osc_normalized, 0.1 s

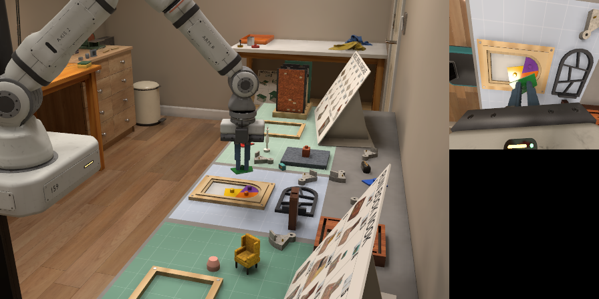R 576 202 91, 0 -1 -100, 98 17 0, 11. Base. Camera 847 -931 580, -25 90 -36, 96 27 0

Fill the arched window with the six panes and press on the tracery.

[-0.049, 0.061, -0.072, -0.005, -0.001, -0.187, 1.00, 0.000, 0.000, 0.000]
